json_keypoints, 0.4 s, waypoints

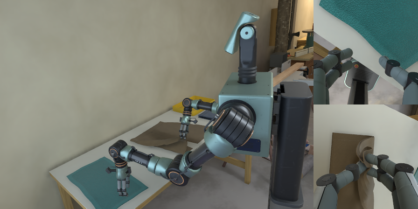R 476 -409 96, 5 48 -88, 9 87 48, 0, tips 0 -7 142, 12 7 145, -12 7 144. L 593 155 88, 0 0 -100, 27 -96 0, 43, tips 0 31 145, 12 -29 146, -12 -29 146. Base. Camera -13 905 876, 42 -83 -35, -90 -42 -10
{"right": {"points": [470.1, -466.1, 201.5, 474.8, -417.3, 91.5, 476.6, -399.9, 101.2], "thumb": [0.0, -6.6, 142.4], "index": [11.5, 7.2, 144.5], "middle": [-11.5, 6.5, 143.8]}, "left": {"points": [593.0, 154.8, 207.9, 601.8, 124.1, 88.0, 584.6, 185.1, 87.8], "thumb": [0.0, 31.0, 145.4], "index": [11.5, -29.5, 146.3], "middle": [-11.5, -29.5, 146.3]}, "base": [0.0, 0.0, 0.000]}

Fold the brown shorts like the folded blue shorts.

{"right": {"points": [465.8, -507.9, 188.2, 470.3, -449.9, 82.8, 471.8, -433.3, 93.9], "thumb": [0.0, 18.1, 126.6], "index": [11.5, -13.9, 133.8], "middle": [-11.5, -11.3, 134.6]}, "left": {"points": [592.8, 154.8, 207.9, 601.4, 124.0, 87.9, 584.8, 185.8, 87.9], "thumb": [0.0, 31.1, 145.1], "index": [11.5, -30.5, 146.1], "middle": [-11.5, -30.5, 146.1]}}
